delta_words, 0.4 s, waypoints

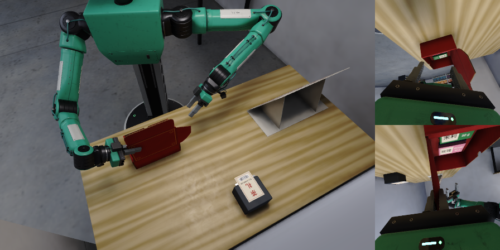R -237 812 430, 81 43 40, -45 0 89, 9. L -12 817 632, -63 71 -32, 12 -32 -94, 68. Base. Camera 1777, -3 83 55, 100 3 0

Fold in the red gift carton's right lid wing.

R right 1 down 1 near 2 tipaway 0 close 8 L right 39 down 8 near 83 tipaway 6 ccw 16 tipleft 16 B500500500
